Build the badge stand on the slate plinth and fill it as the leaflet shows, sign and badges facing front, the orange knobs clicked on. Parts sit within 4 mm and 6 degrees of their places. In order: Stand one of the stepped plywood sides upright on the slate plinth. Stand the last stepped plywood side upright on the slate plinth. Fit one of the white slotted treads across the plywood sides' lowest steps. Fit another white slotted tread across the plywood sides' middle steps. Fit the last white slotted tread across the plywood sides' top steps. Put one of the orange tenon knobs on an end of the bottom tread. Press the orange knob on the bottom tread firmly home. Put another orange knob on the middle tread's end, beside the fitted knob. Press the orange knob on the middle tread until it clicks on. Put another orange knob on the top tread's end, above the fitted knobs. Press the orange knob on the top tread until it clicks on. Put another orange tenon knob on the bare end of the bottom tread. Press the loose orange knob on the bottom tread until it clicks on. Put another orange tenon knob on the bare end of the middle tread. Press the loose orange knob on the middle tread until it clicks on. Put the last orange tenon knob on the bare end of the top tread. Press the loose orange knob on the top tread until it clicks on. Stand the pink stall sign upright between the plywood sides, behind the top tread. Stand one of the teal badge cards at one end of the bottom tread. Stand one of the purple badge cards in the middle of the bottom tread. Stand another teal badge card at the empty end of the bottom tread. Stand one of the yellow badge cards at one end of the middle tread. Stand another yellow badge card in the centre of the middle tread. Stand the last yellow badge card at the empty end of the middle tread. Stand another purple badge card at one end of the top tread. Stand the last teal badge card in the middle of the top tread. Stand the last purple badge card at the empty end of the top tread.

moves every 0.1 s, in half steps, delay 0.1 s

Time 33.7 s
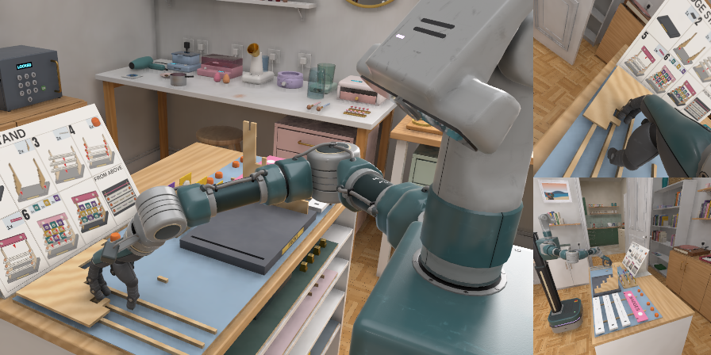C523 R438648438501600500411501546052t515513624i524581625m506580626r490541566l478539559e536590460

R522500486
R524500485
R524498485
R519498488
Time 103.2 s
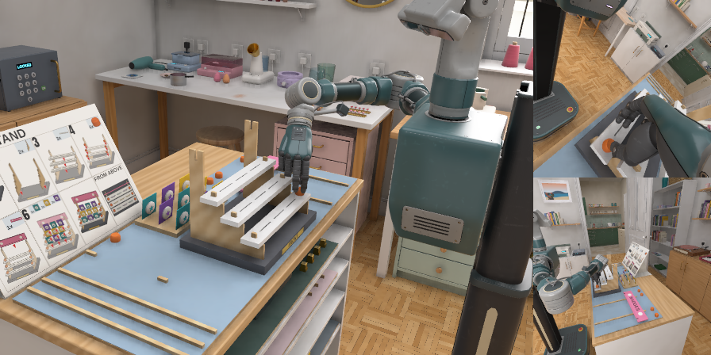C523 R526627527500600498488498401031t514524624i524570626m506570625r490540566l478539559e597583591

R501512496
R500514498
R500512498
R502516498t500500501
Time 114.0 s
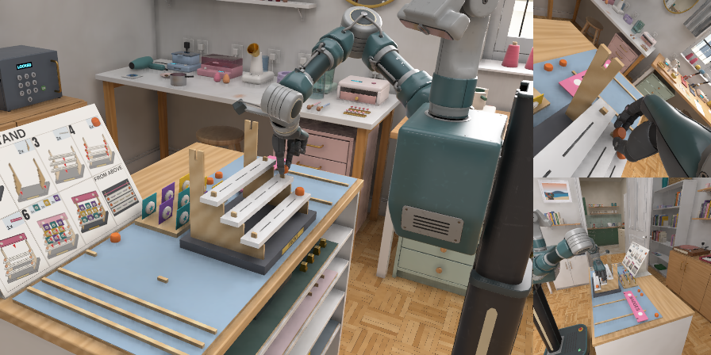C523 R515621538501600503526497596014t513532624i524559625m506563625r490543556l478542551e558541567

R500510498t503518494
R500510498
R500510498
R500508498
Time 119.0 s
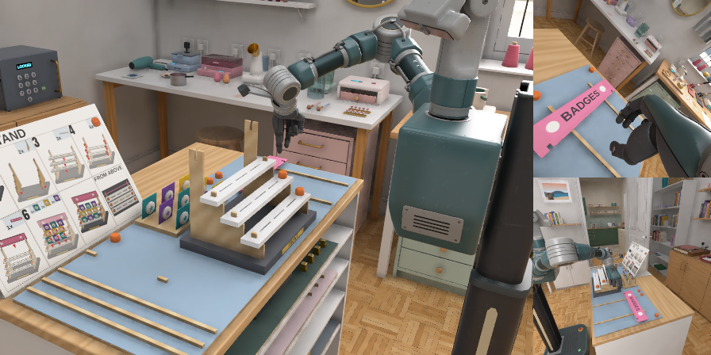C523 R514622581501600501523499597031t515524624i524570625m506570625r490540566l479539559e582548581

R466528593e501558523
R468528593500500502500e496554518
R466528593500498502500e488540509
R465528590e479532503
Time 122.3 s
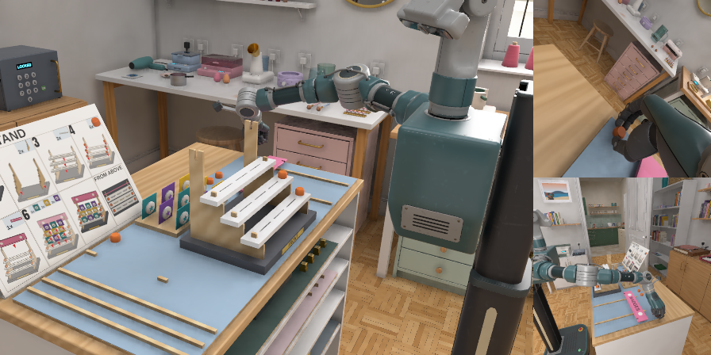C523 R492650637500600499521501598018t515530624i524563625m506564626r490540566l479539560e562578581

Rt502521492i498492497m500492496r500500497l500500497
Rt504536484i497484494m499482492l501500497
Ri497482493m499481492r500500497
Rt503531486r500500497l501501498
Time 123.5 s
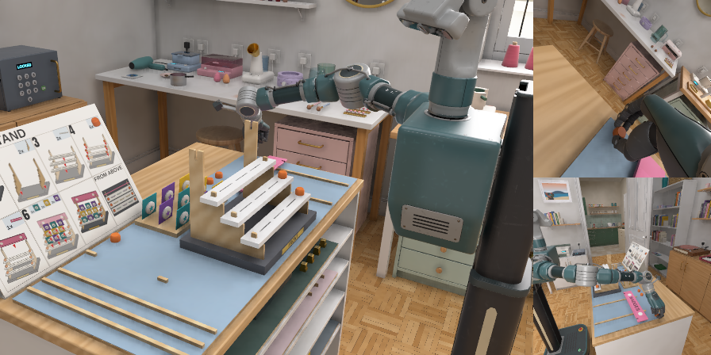C523 R492648636500600499521501598012t516534623i525559624m505563625r490541557l478541552e563577581

R507462471500498502500t501527488i497489496
R512458449500496502500t501526489i497490496r500501499l500501499
R517456428500494502500
R520454412502494502500
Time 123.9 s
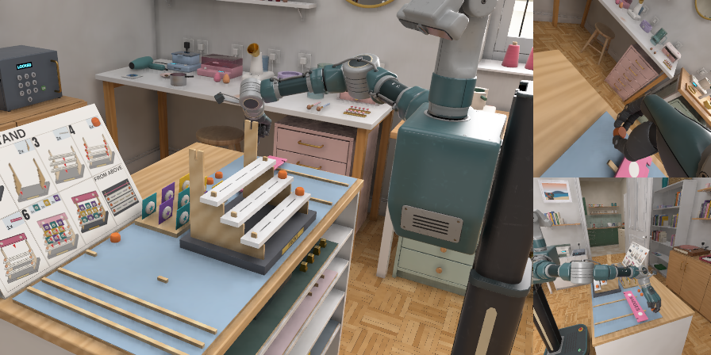C523 R495640626499600499518501598012t515534623i524559624m505563625r490542556l478542551e571570584

R520456404502494502500t501525489r499501500e539468509
R519456402502492502500m500484492e532470505
R519456402500492502500t501525490e528472502
R520456402500492502500e522476501
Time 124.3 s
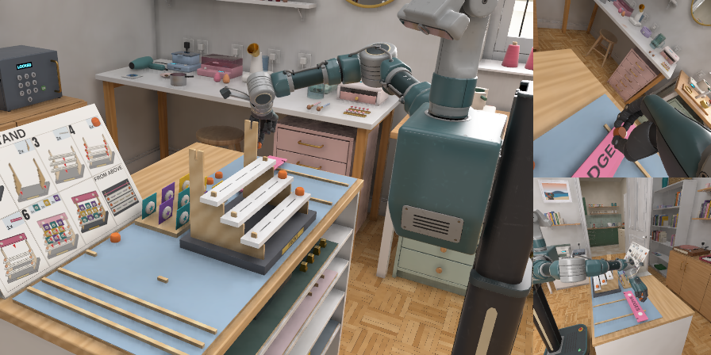C523 R499630606496600501512500599012t515534623i524559624m505563625r489543556l478542551e579563586

R520458402500494502500e516478500
R519458402500494502500e509476496
R519458400500492502500e504474493
R521458400500492502500
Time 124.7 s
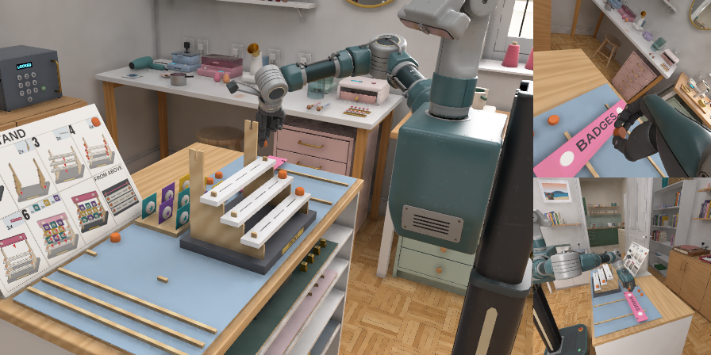C523 R503621585494600501507499600012t515534623i524559624m505563625r489543556l478542551e582557585

R523458401500492502500
R523458401502492500500
R519458400502494500500
R511462400500494502500e472468479
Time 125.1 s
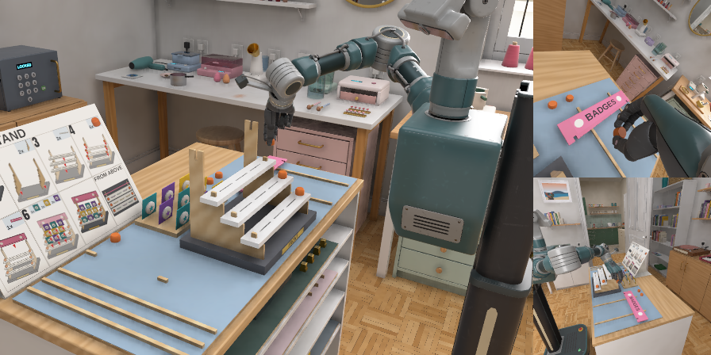C523 R508612565492600503502498600012t515534623i524559624m505563625r489543556l478542551e580552582

R501466400500492502500e464454469
R490476411500492502500e458448460
R482486426500494502500e457462463
R485502451500496500500
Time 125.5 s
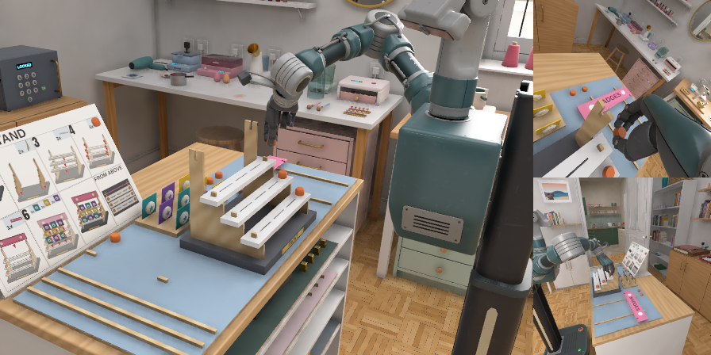C523 R506607546490599503497497600012t515534623i524559624m505563625r489543556l478542551e571542574

R488514473500496500500
R495520487
R499520494
R501512496
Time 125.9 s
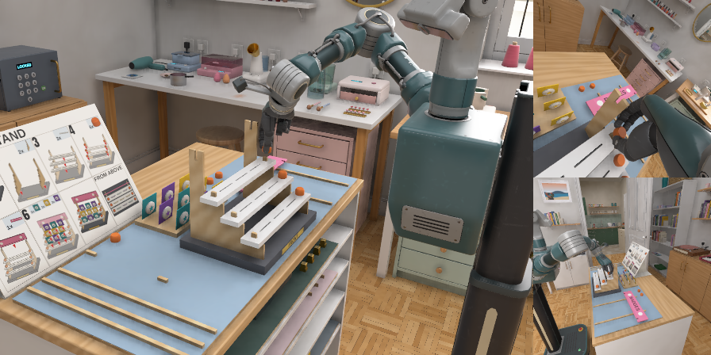C523 R505611543490599502495497600012t515534623i524559624m505563625r489543556l478542551e567543573

hold
hold
hold
R500502498
R498504498
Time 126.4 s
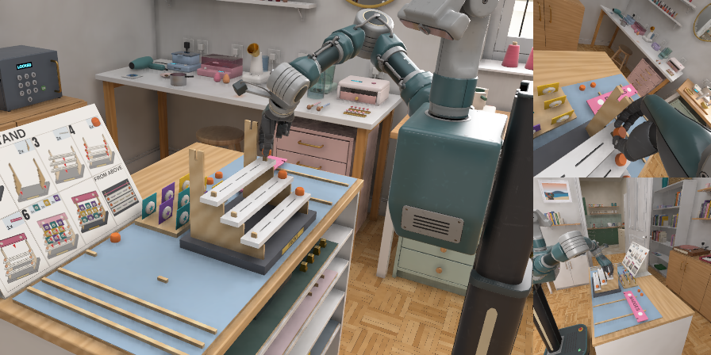C523 R505611543490599502495497600012t515534623i524559624m505563625r489543556l478542551e567543573

R497506497
R497506497
R499508496
R501508496
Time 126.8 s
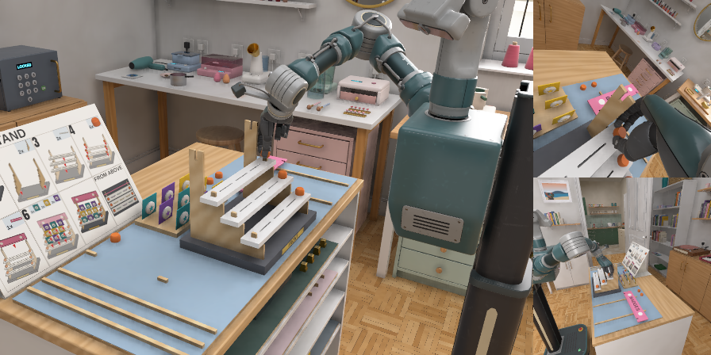C523 R504613543490599502495497600012t515534623i524559624m505563625r489543556l478542551e566544573

R500508498
R500508498t500526489m501484492
R500506498
R501506496
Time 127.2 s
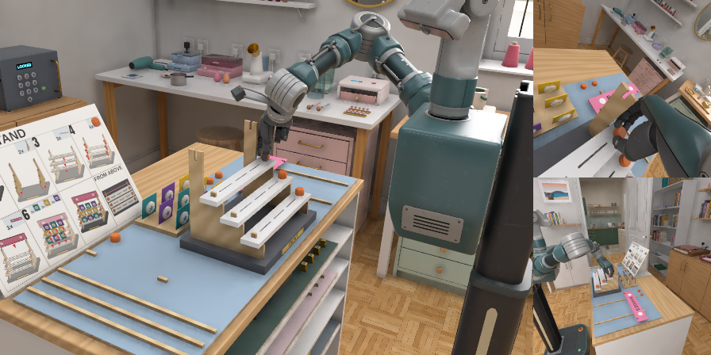C523 R504615543490599502495497600013t514534623i524559624m506563625r489543556l478542551e565545573

hold
hold
hold
Rt502513495i499495498m500491496
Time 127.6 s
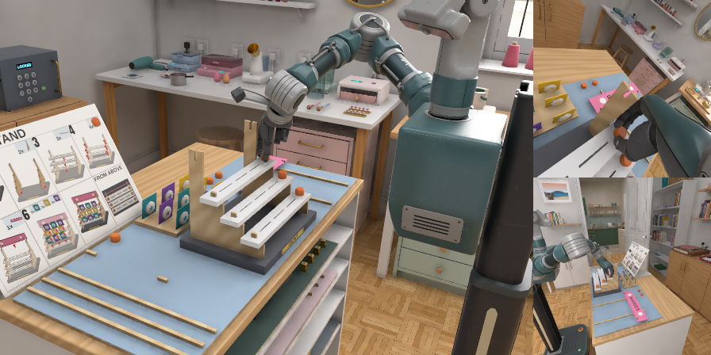C523 R504615543490599502495497600013t513534623i524559624m506564625r489543556l478542551e565545573

Rt501500500i500500501m500499500
Rt500499500i500501500m500501500
Rt500499500i500502500m500501500
Rt500499500i500502499m500502500
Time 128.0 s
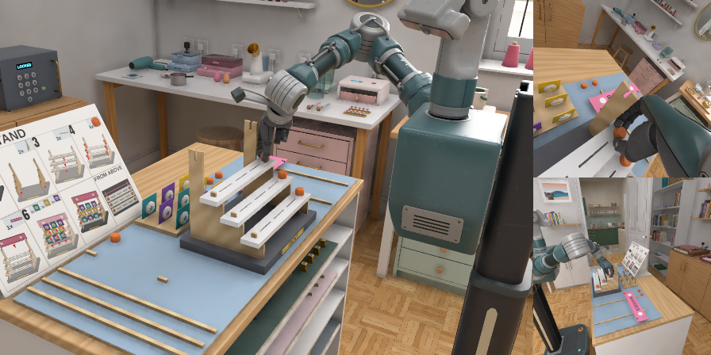C523 R504615543490599502495497600017t513532624i525561625m506566625r489543556l478542551e565545573

Rt500498500i500502500m500502500
Rt501492500i500507500m500506500r500499502l501498502
Rt501493501i499508501r500498506l500499503
Rt502495501i499506501m500503500l501498506
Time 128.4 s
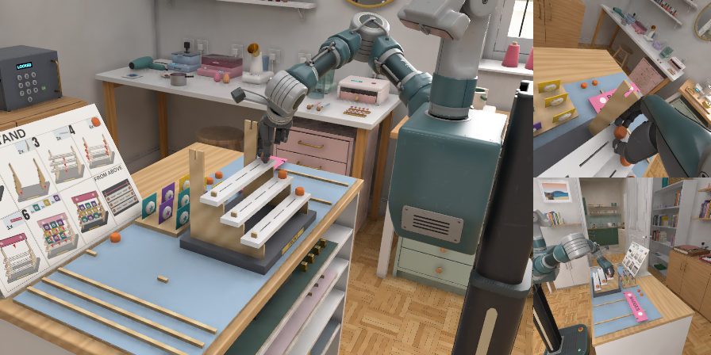C523 R504615543490599502495497600029t514526624i524568625m506571625r490541558l478541553e565545573

Ri499502501m500499500l500499504
R502494498m500498500r500500502
R503482497r500500502l500500502
R502474500
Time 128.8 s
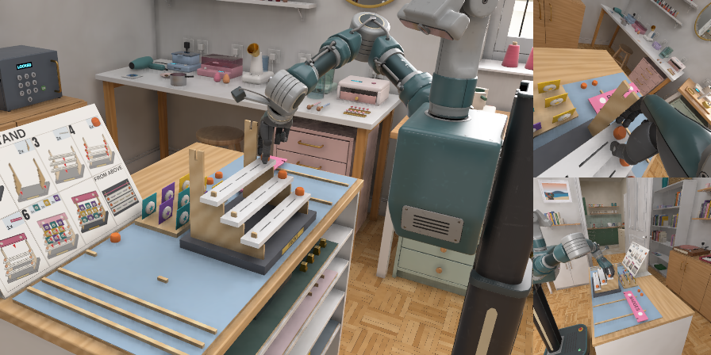C523 R504614543490599502495497600031t515524624i524570625m506570625r490541563l478540557e565545573

R500472510r500500502
R499480520r500500502l501500501
R502490525l501500501
R503500523e519500508
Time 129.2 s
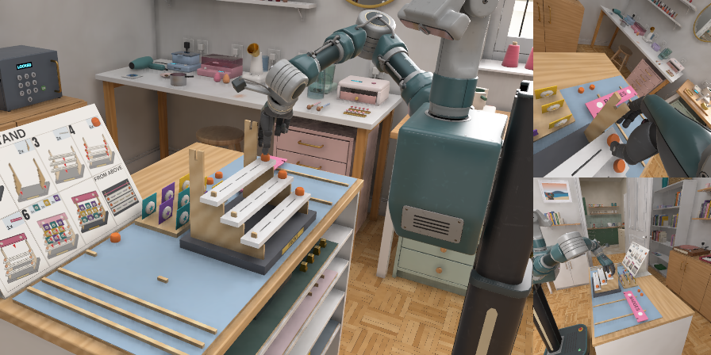C523 R504610547490599502495497600031t515524624i524570625m506570625r490540565l479540558e569544575

R502506511l500499501
R500510500
R500512498
R500512498
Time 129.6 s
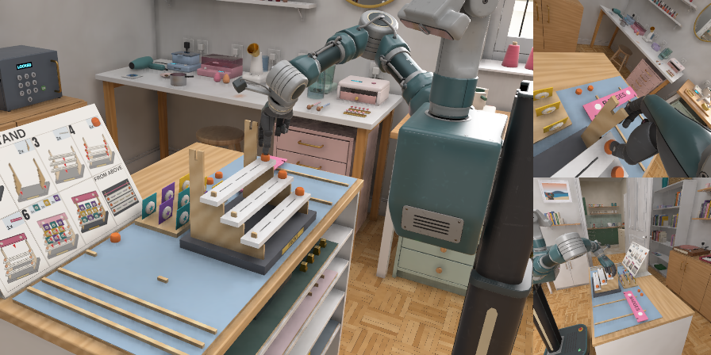C523 R504611549490599502495497600031t514524624i524570625m506570625r490540566l478539559e570544575

R500514498
R500516498t501499500
hold
hold
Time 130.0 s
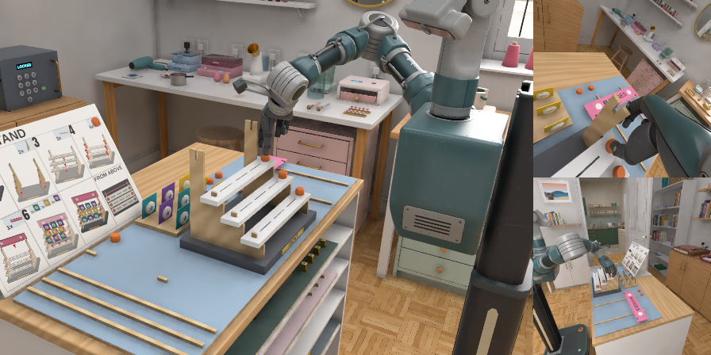C523 R504612549490599502495498600029t514525624i524570625m506570625r490540566l478539559e570545576

R500504498
R502492498t502498501
R502482498t501498501
R503474497
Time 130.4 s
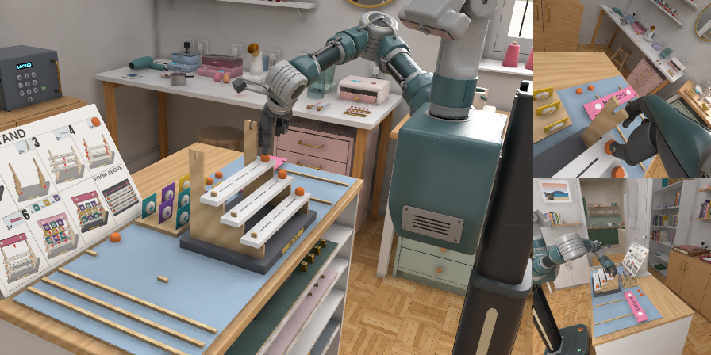C523 R504610549490600502495498600032t516523625i524570625m506570625r490540566l478539559e571544576

R504476499502494500500t500501500
R505480503502486498500m500499500
R506488510502476498500
R505496513502470498500t499501500
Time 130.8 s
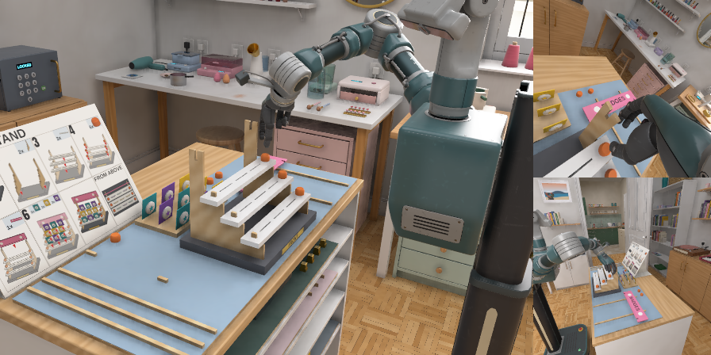C523 R505606550491600502485497599031t516524625i524570625m506569625r490540566l478539559e575544577

R502502517500466498500
R496504519500462498500e546518523
R489508522502460498500e543520520
R482510525502462500500e537524519
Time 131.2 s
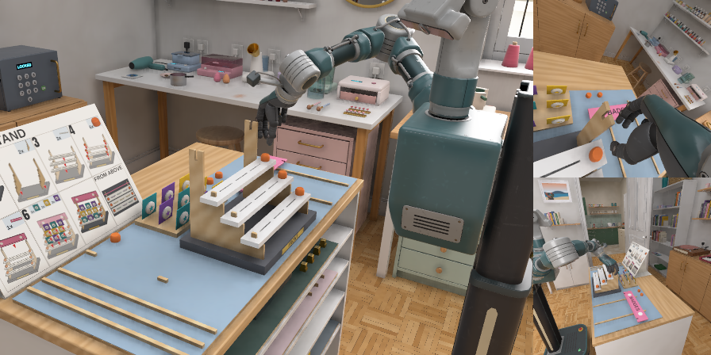C523 R504607555492600500458496591030t515524625i523570625m506569625r490540566l478539559e584547582

R476514525500462500500e531524515
R471516526502462498500e525528516
R467518525502462498500e517530514
R466520525502462500500e516526512
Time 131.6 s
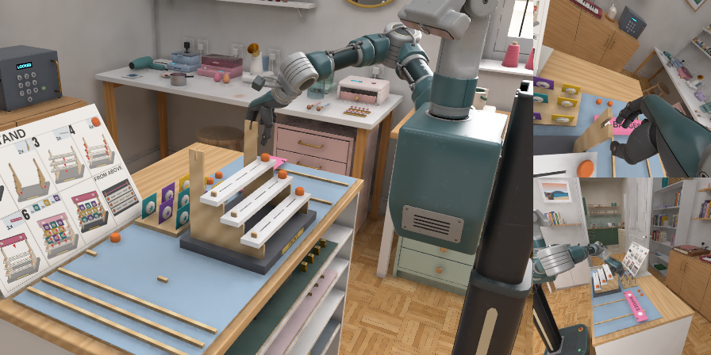C523 R498611561494600499434497575030t515524625i523570625m506569625r490540566l478539559e589553585

R468522523502462500500
R468522521500462498500
R468524521500462498500
R466524521502462500500
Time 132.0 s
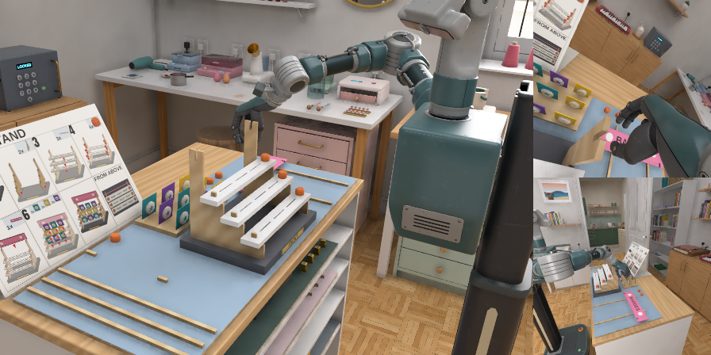C523 R490616566496600498415498553030t515524625i523570625m506569625r490540566l478539559e590557587

R468524523502462500500
R468524523500462500500
R466526523500462500500
R466526523502462498500e476514499
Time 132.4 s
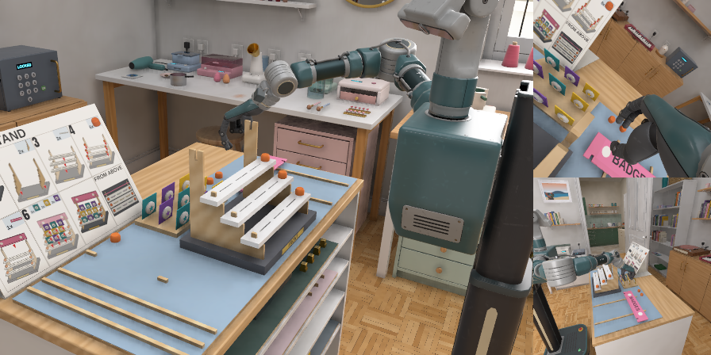C523 R483622572497600497404498526030t515524625i523570625m506569625r490540566l478539559e588562587

R466528521502462498500
R464528521502462498500
R463532520502462498500
R461534518504462499500
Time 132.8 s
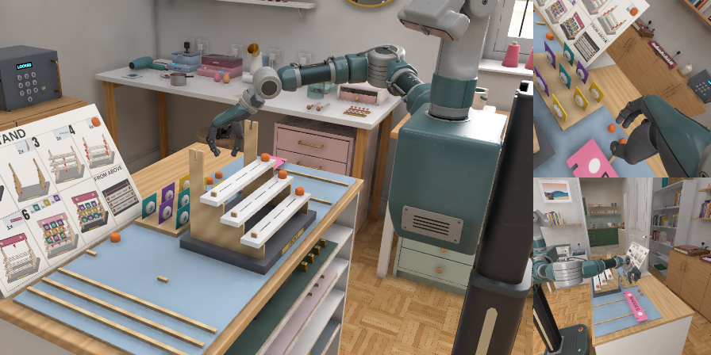C523 R475629577500600497400500498030t515524625i523570625m506569625r490540566l478539559e580567587

R462538514504462499500
R465542510504464499500
R474548506504472501500
R483550502502482500500
